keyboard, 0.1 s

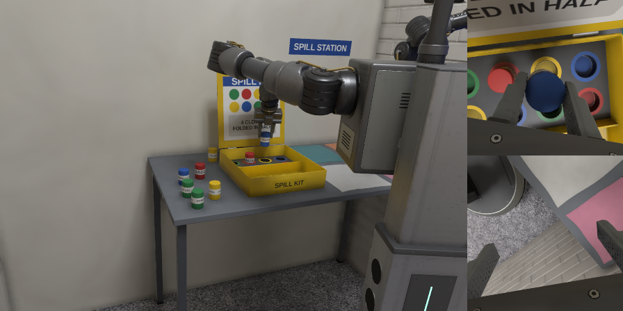R 608 239 1242, 1 100 0, 11 0 99, 110. L 153 395 1419, -1 94 34, 100 0 2, 39. Base. Camera 1340, 1 33 94, 100 -4 0

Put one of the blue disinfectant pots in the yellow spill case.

L> d17 w9 x3
